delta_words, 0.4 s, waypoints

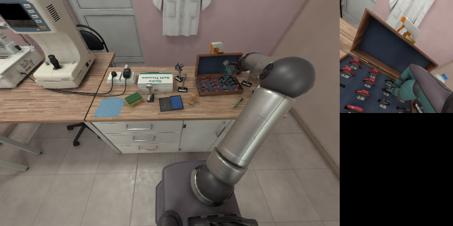R 372 527 672, -2 100 9, 3 -9 100, 0, tips 15 38 125, 17 51 125, 7 44 70, -10 40 61, -21 39 55. Base. Head -3 54. Camera 606, 0 81 58, 100 0 0

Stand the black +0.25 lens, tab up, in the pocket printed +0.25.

R right 3 up 34 near 50 tipright 1t501509497i501496498m500500497r500501498l500501499 B500500500
